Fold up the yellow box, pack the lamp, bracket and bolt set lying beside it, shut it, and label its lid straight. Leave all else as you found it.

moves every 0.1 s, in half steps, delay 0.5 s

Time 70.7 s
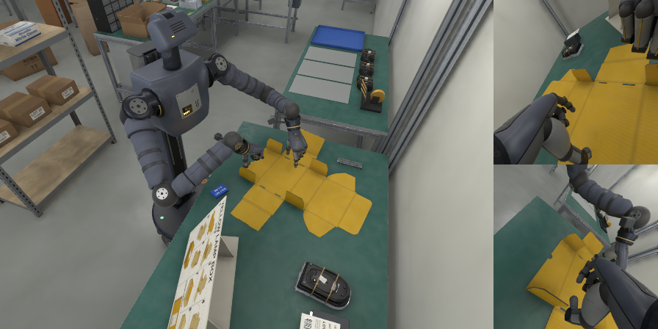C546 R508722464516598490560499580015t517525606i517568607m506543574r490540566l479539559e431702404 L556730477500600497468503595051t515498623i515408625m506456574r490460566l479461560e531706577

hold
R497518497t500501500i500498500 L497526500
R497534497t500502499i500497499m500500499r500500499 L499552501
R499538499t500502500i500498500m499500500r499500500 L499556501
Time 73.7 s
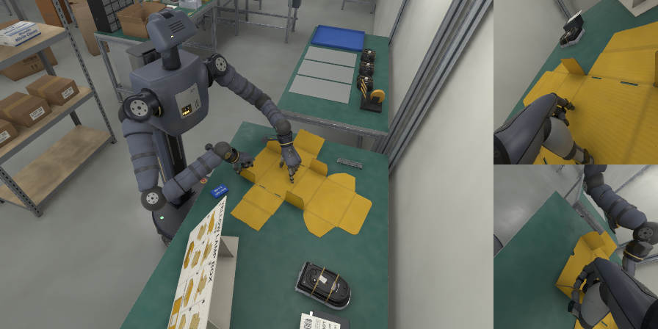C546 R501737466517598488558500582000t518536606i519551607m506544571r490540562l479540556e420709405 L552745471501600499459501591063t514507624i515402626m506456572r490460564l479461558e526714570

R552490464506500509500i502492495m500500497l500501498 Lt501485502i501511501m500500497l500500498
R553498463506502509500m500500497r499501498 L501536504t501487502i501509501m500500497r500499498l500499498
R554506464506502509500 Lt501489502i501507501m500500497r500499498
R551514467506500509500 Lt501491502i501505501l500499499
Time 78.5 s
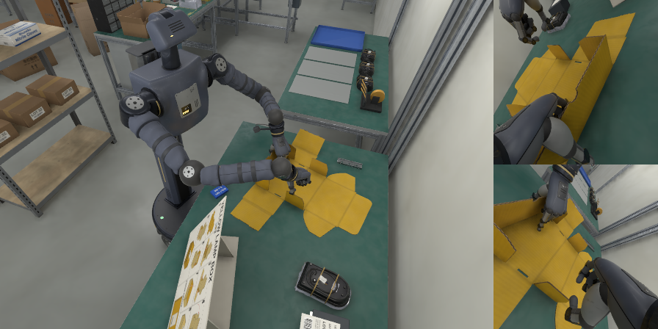C546 R558722427524595483558500582014t517526606i517568608m507543574r490540566l479539560e457686415 L540743490493598517459482589066t515508624i515397625m506457574r490460566l479461559e526710581

Li502488494
R507508496 Li502488494
R510510493 Lt500499500
R513512493
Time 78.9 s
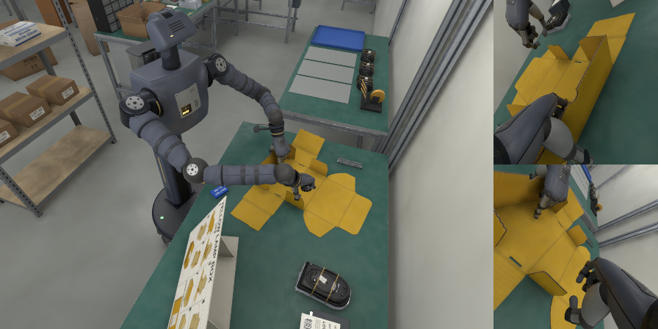C546 R561725424528594480558500581015t517526606i517568608m507543574r490540566l479539560e459686418 L540743490493598517459482589066t515507624i515397625m506457574r490460566l479461559e526710581

hold
Li502488494
hold
hold
R504524493t500502499i500498499
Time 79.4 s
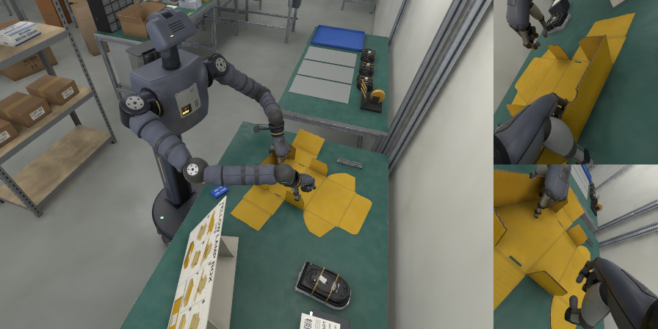C546 R562726424528594480558500581015t517526606i517568608m507543574r490540566l479539560e460686418 L540743490493598517459482589067t515509624i515397625m506457574r490460566l479461559e526710581

R503540489t500504499i500496499m500500498r500500498l500500498
R503546492t500502499i500498499m499500500r500501500l500500499
R506542494t500504499i500497499m500500499r500500498l500500498
R506540497t500499500i500499500m500500501r500500501l501500501
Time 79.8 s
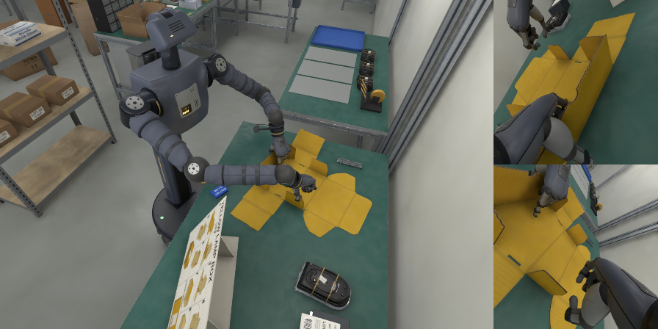C546 R562726424528594480558500581015t517526606i517568608m507543574r490540566l479539560e460685419 L540743490493598517459482589066t515508624i515397625m506457574r490460566l479461559e526710581

R506538497t500502499i500497499m500500499r500500499l501500500
R506526497t500499501i500500501m500500501r500500501l500500501
Ri500501501r500500501
hold
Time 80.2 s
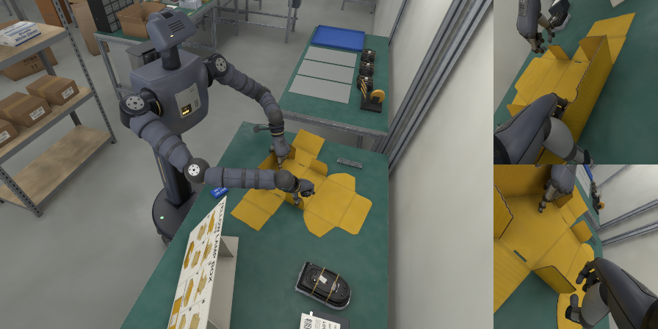C546 R562733423528594480558500581010t517529606i518565607m506543573r490540565l478539559e460688420 L540743490493598517459482589066t515508624i515397625m506457574r490460566l479461559e526710581

Rt500503501i500496501m500501504
Rt500505500i500495500
Lt500499500
R503518494t500503500i501494500
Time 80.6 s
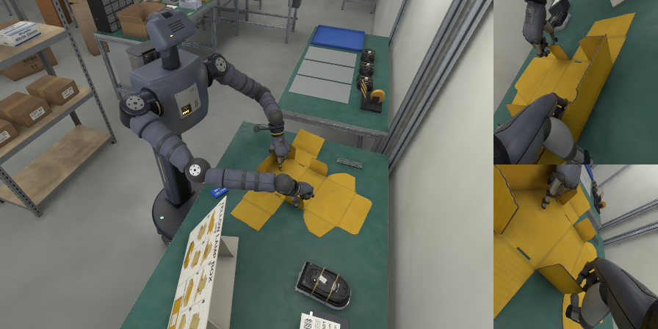C546 R562737423529594480558499581009t517530606i518564607m506543571r490540565l478539559e460690422 L540743490493598517459482589066t515508624i515397624m506457574r490460566l479461559e526710581

Li503488495
Rt500501500i501495500 Lt500499500
Rt500502500i500494500
Rt500502500 Lt500498500
Rt500503500i500500499 Lt500497501
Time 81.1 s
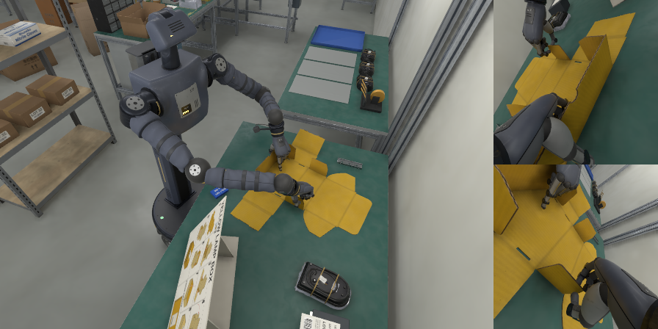C546 R562737423529594481558499581004t517533606i518560608m506543571r490540566l478539559e460690422 L540743490493598517459482589066t515508624i515397624m506457574r490460566l479461559e526710581

Rt500504500
Rt501502498i501496498m499500500r500500499
Rt501505497i501492497m500500497r500500497l501500498
R506504497t501508494i502490495
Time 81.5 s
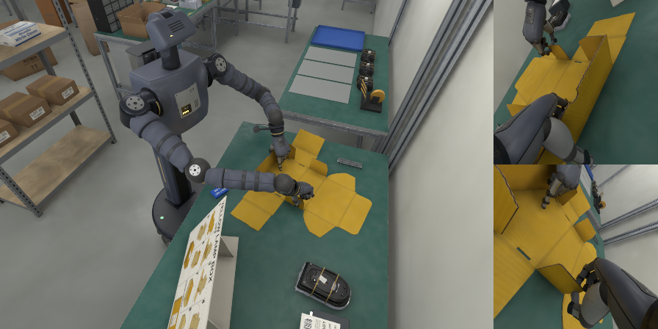C546 R562737423529594481558499581000t517535606i519555608m506543571r490540566l478539559e460690422 L540743490493598517459482589065t515507624i515397624m506457574r490460566l479461559e526710581

R500496500t501506497i501494497m500500497r500500497l501501497
R493488504500500500500t501505497i501496497m500500497r500500497
R486482508496502496500t501506497i501495497m500500497l501500498
R480480514492504489500m500500497r500500497l500500498e454518458
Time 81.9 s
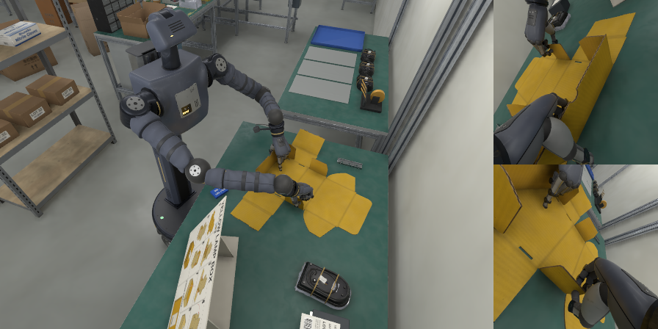C546 R562738423528594480558500581000t517537607i519554607m506544574r490540566l478539559e460690422 L540743490493598517459482589063t516504625i515397624m506457574r490460566l479461559e526710581

R473480521488504484500t500507496i501494496m500500497l500500498 Li501488494
R466482528485504481500t501508495i502493495m500500497r500500497l500500498
R460486530485504479500t501509494i502492494m500500497r500501497l500501498
R458492532485504479500m500500497l500501498
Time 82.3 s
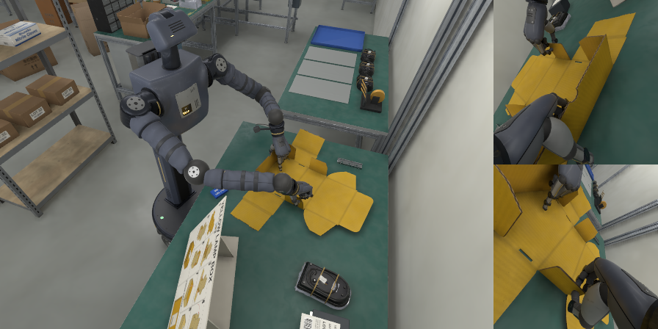C546 R561736424528594480558500581000t518536607i519551608m506544571r490540562l479540556e458691420 L540743490493598517459482589062t516504625i516397625m506457574r490460566l479461559e526710581

R457502533483504480500t502510495i502491495m500500497l500501498
R456510532483506480500r500501499
R457518530483506480500
R463524528483504480500
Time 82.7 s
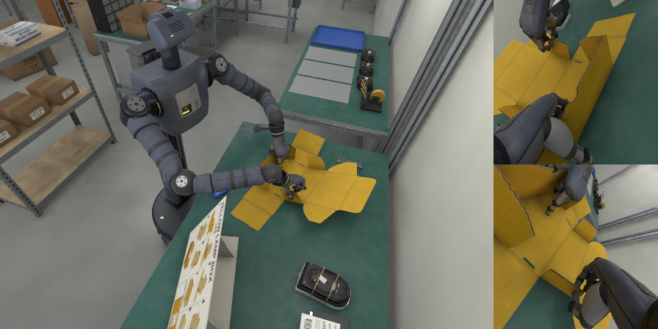C546 R555731428538587470561501580000t517536607i519551608m506545567r490540559l479540554e447696411 L540743490493598517459482589062t516504625i515397625m506457574r490460566l479461559e526710581

R469528522483502483500i502490494m500501499r499501499l500501499 Lt499500500
R476528518485502484500 Li501497498
R486524508485502481500 Lt499502500i500503500
R493520501482504478500 Li500505501
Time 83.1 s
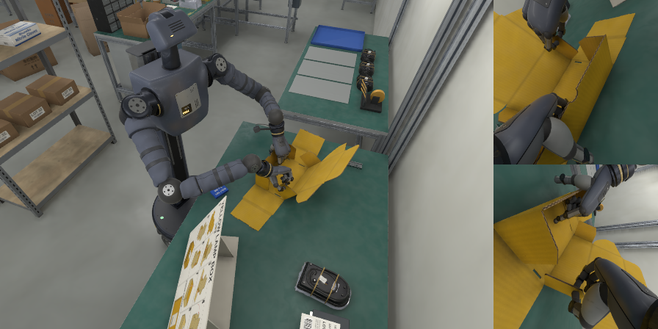C546 R545728435551575458563500577000t517536607i519551608m507545564r490541557l478541552e435703407 L540743490493598517459482589062t516504625i515397625m506457574r490460566l479461559e526710581

R497518497481504480500
R500518497482502481500 Lt500501500i500503500
R501518496485502484500 Lt500501500
R501520496487502490500 L500528506t500499500i501500500
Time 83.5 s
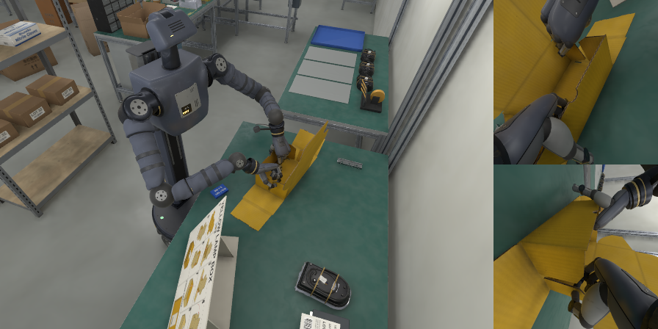C546 R538731441561561449565500576000t517537607i519551608m506545563r490542556l478542551e425712410 L540743490493598517459482589063t515504625i515397625m506457574r490460566l479461559e526710581

L501516504510500504500t501491502i501506502m500500498r500500498l500500499
R500524497 L500502503506500503500t501484503i501513503m500500497r500500497l500500497
L499480501500500500500m500500497l501500497
L499458499494500497500t500490501i501513502m500500497r500500497
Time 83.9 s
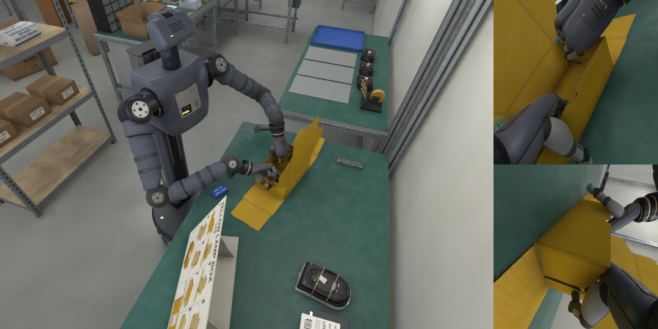C546 R537732441569543441565499576000t517537607i520551608m506546563r490542556l478542551e419720415 L540743489493598516459482590063t515507625i515401626m506457574r490460566l479461559e526710581

L499436496489500494500t500493500i500507500m500500497r500500497l501499498
L499428496486500494500t500499500i500501500m500500497l500500498
L500426497483500494500t499512497i499488497m500500504r500500504l500500504
L506430503486504494500t500510499i500490499m500500504r500500504l500501504
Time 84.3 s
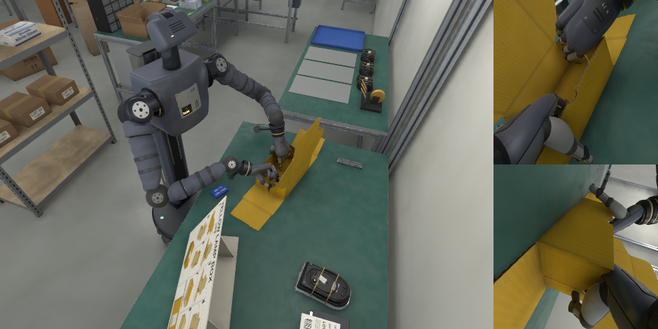C546 R537732441570540440566499576000t517537607i520551608m506546563r490542556l478542551e418721416 L540743489493598516459483590056t515500626i515403626m506457573r490460565l479461558e526710581

L526440527493516496500t500511497i500490497m500500505r500500504l500500504
L551450553500528500500t500501500i500499500m500500501l500500501
L565460568504534501500t500492500i500508500m500500498r500499498l500499498
L568468570504536501500t499500500i499500500m500500501r500500501l500500501
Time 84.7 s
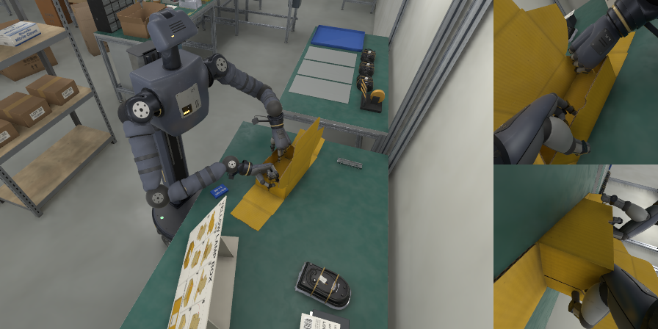C546 R537732441569540440565499576000t517537607i520551608m506546563r490542556l478542551e419720416 L540730489497600507459492591038t515489627i515417628m506457569r490460561l479460555e528707583

L568474570503536500500t500495500i500505500m500500499r500500499l500500499
L571480571503536500500t500507499i500493499m500500502r500500502l500500501
L572490572506536500500t500505499
L574496571504536499500
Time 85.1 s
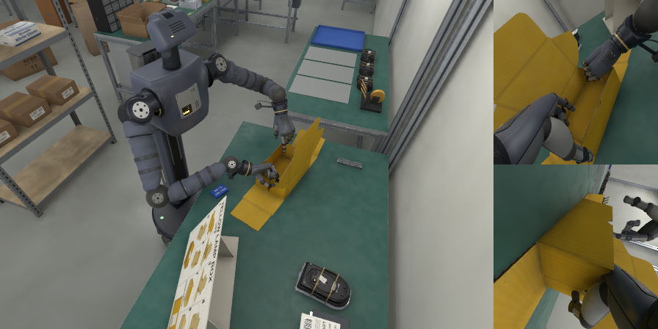C546 R537732441569540440565499576000t517537607i520551608m506546563r490542556l478542551e419720416 L545716495500600501469499595055t515501625i515406626m506457574r490460566l479461559e530699590

L572500569504536499500
L572508569506536500500
L572516569506536500500
L572522569504534499500
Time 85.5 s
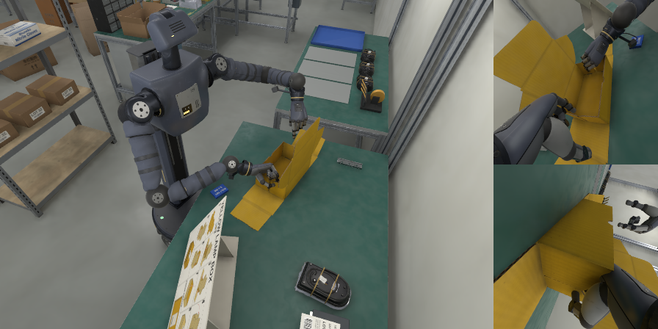C546 R537732441569540440565499576000t517537607i520551608m506546563r490542556l478542551e419720416 L560710511501600503496497600049t515497625i515410626m506457573r490460565l479461559e530689600

L572530566504534499500
L570538563504536499500
L567550561506530497500
L560562556506524497500
